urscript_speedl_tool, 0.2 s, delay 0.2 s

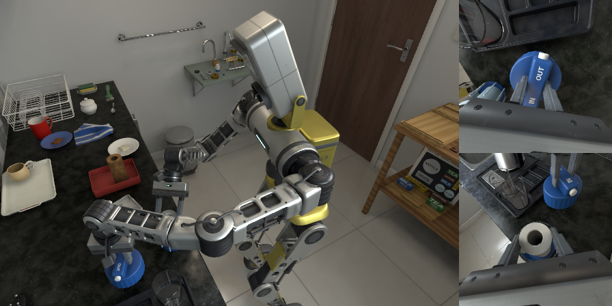R -211 746 571, -9 69 -72, -99 0 13, 58. L -325 760 433, 0 100 0, -100 0 -8, 31. Base. Camera 872, -1 64 77, 100 1 0

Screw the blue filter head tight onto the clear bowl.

speedl(in_tool([0.000, 0.000, 0.000, 0.00, 0.00, 0.00]), a=5) # right
rq_move(0) # right
speedl(in_tool([0.000, 0.000, 0.000, 0.00, 0.00, 0.00]), a=5) # left
rq_move(254) # left
set_base([0.000, 0.000, 0.00])
